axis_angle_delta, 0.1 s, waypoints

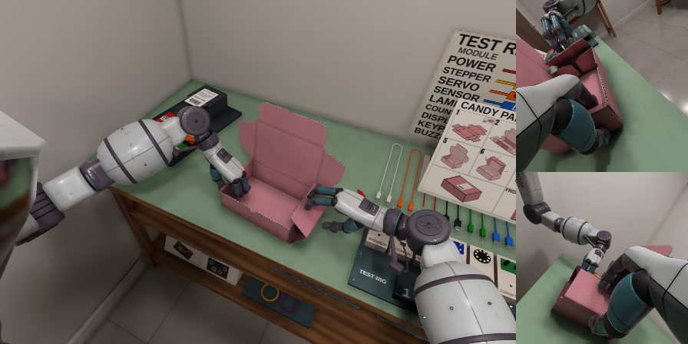R 655 -90 894, 9 63 -77, 11 76 64, 51, tips 21 22 153, 30 94 154, 6 94 154. L 655 192 822, -1 -1 -100, 1 100 -1, 4, tips 22 -48 151, 29 -71 154, 6 -74 153. Base. Camera 151 -163 1558, 62 31 -72, 46 -89 1

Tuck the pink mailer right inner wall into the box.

right position: 0.1 4.0 -0.7; rotation: -0.56 0.05 0.82 0.8; gripper: 5.1; thumb: 0.0 0.0 0.0; index: 0.0 0.0 0.0
left position: 0.0 0.0 -0.3; rotation: -0.83 0.42 0.38 0.4; gripper: 0.0; thumb: 0.4 -1.9 -0.8; index: 0.0 1.2 -0.4; middle: 0.0 0.8 -0.4
base: 0.0 0.0 0.0
